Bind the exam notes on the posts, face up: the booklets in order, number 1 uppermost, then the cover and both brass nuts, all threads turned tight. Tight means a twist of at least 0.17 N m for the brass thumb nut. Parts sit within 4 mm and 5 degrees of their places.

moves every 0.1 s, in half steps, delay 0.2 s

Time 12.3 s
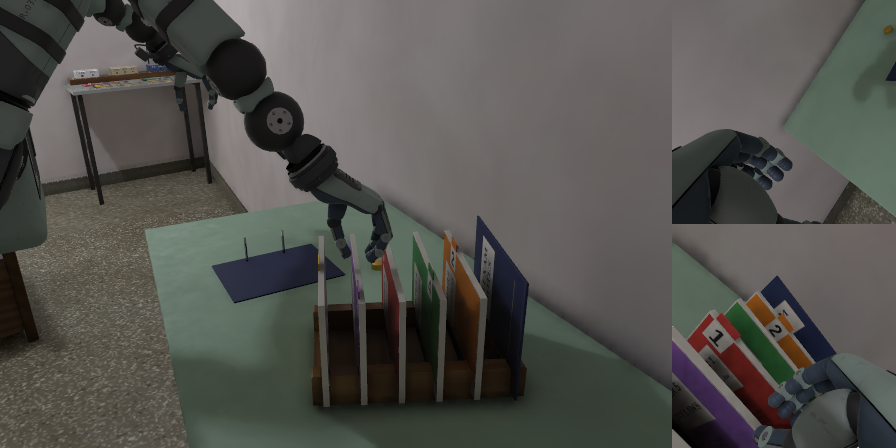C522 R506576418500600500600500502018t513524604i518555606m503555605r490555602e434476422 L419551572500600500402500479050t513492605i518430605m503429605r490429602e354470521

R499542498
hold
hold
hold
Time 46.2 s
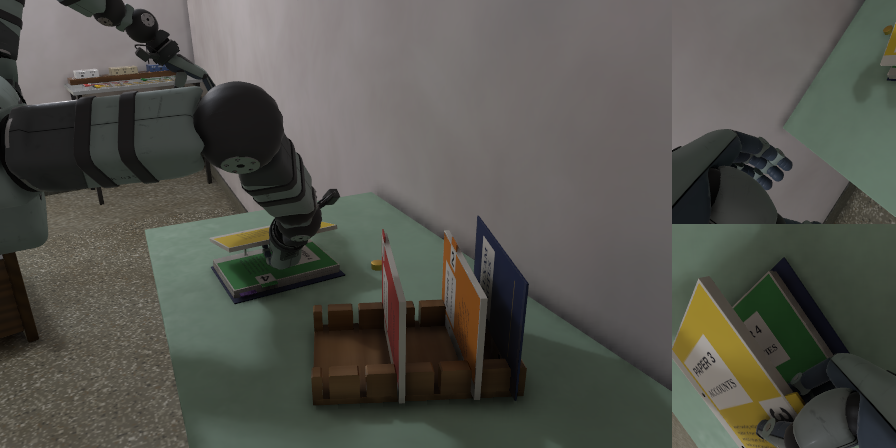C522 R470599488455503589510600501003t513530605i517546605m504545605r489545601e474527390 L419551572500600500402500479050t513492605i518430605m503429605r490429602e353470521

R501510496506502502500
R501512496
R499510498
R497510497495500496500
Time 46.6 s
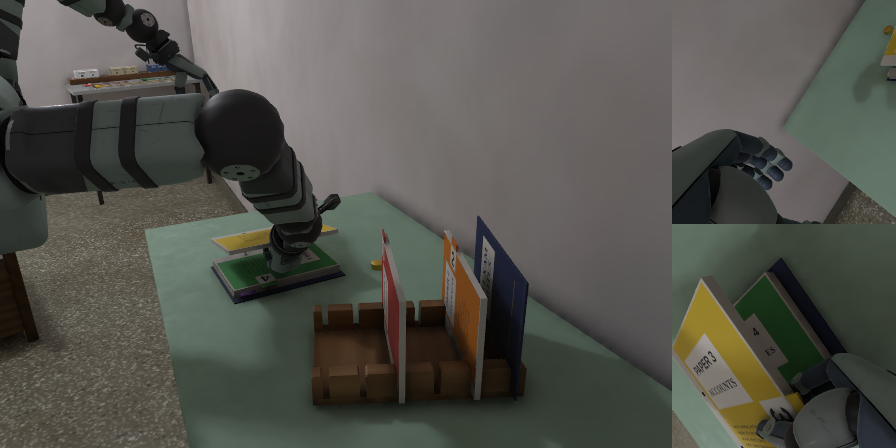C522 R470601487456501590509600503003t513530605i517546605m504545605r489545601e475529389 L419551572500600500402499479050t513492605i518430605m503429605r490429602e353470521

R499508498485500493500
R498506499481500492500
R498506499484500491500
R499504498489500495500
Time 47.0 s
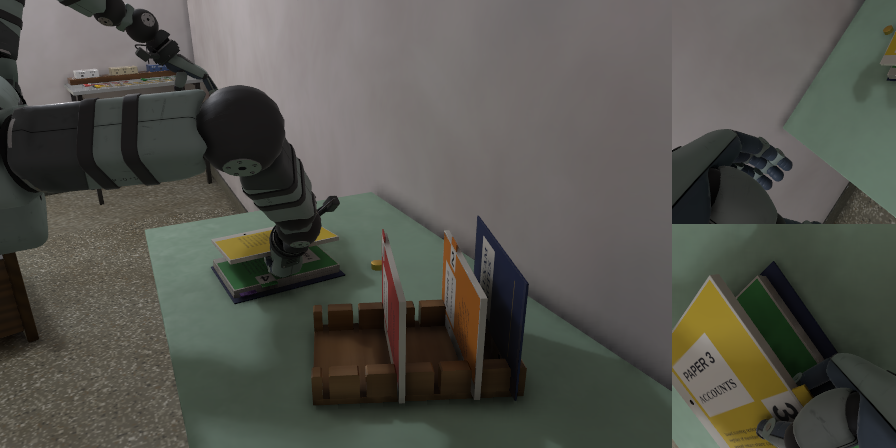C522 R470603487456509589512599496003t513530605i517546605m504545605r489545601e475528391 L419551572500600500402499479050t513492605i518430605m503429605r490429602e354470521

hold
Rt499514495
hold
hold
hold
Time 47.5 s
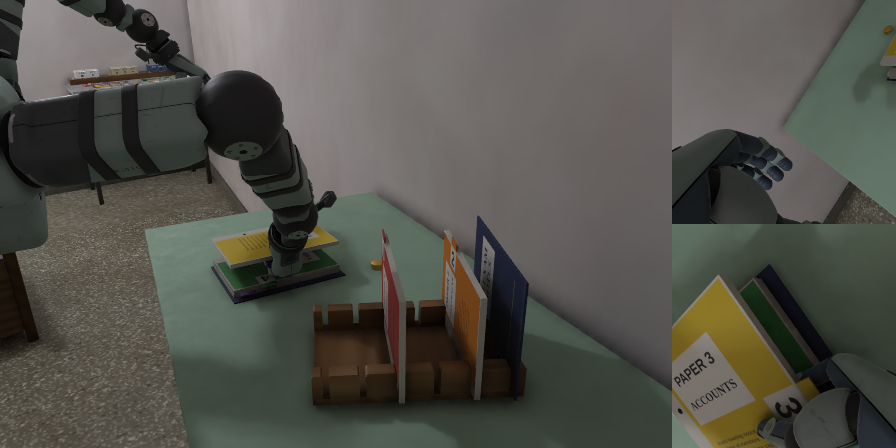C522 R470605487456516589515598490003t513530604i517546605m504545605r489546601e474525394 L419551572500600500402499479050t513492605i518430605m503429605r490429602e354470521

R497498497500498500500
R497500497
hold
R498502499
R498504499
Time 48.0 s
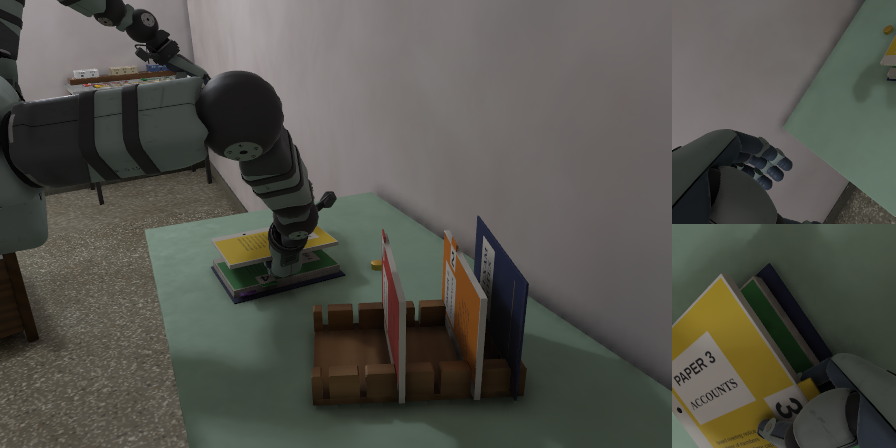C522 R470605487456516588515598490003t513530604i517546605m504545605r489545601e474525394 L419551572500600500402499479050t513492605i518430605m503429605r490429602e354470521

R499502498
hold
hold
R499498498495500496500t499507498i500495498m500497498
